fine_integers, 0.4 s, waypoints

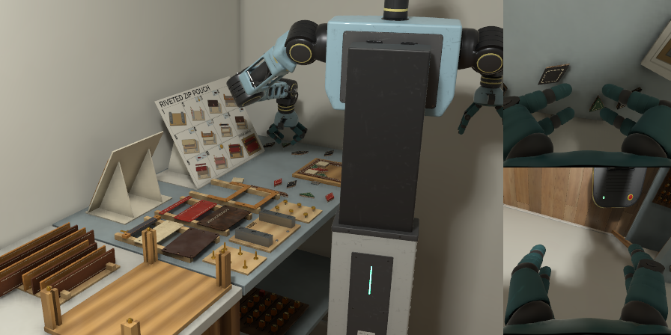R 305 -275 195, 0 0 -100, 0 100 0, 112, tips 19 -66 131, 19 66 131, -19 66 131, -19 -66 131. L 513 370 29, 20 -1 -98, 4 100 0, 34, tips 19 25 109, 19 -26 110, -19 -25 109, -19 25 109. Base. Camera -1571 -73 739, 90 25 -35, 27 -96 0
30451,-27462,19495,0,-31399,7,11170,1857,-6594,13112,1857,6578,13118,-1857,6578,13118,-1857,-6582,13116,51295,36974,2939,553,29404,-20,3429,1855,2494,10941,1857,-2555,10990,-1857,-2457,10940,-1857,2510,10936,0,0,0

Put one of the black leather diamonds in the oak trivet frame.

30445,-27468,19492,0,-31401,-5,11170,1857,-6583,13116,1857,6567,13122,-1857,6567,13122,-1857,-6567,13123,58096,43991,2780,464,28852,28,3470,1855,2479,10934,1857,-2561,10980,-1857,-2415,10901,-1857,2450,10897,8,-9,-4
